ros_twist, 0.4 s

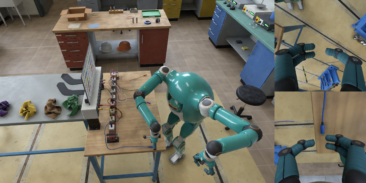R 456 128 52, 1 0 -100, -50 -87 -1, 24, tips 0 -22 129, 12 20 131, -12 20 131. L 395 488 270, 0 0 -100, 2 100 0, 24, tips 0 21 129, 12 -20 130, -12 -20 130. Base. Camera 928 621 1300, -39 -59 -70, -83 56 -1

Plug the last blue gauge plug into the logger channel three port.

right_twist: {linear: {x: 0.022, y: -0.027, z: -0.048}, angular: {x: 0.00, y: 0.00, z: -0.02}}
right_gripper: {position: 0.025}
right_thumb: {thumb_x: 0.000, thumb_y: 0.000, thumb_z: 0.000}
right_index: {index_x: 0.000, index_y: 0.000, index_z: 0.000}
right_middle: {middle_x: 0.000, middle_y: 0.000, middle_z: 0.000}
left_twist: {linear: {x: 0.000, y: 0.000, z: 0.000}, angular: {x: 0.00, y: 0.00, z: 0.00}}
left_gripper: {position: 0.024}
left_thumb: {thumb_x: 0.000, thumb_y: 0.000, thumb_z: 0.000}
left_index: {index_x: 0.000, index_y: 0.000, index_z: 0.000}
left_middle: {middle_x: 0.000, middle_y: 0.000, middle_z: 0.000}
cmd_vel: {linear: {x: 0.000, y: 0.000}, angular: {z: 0.000}}
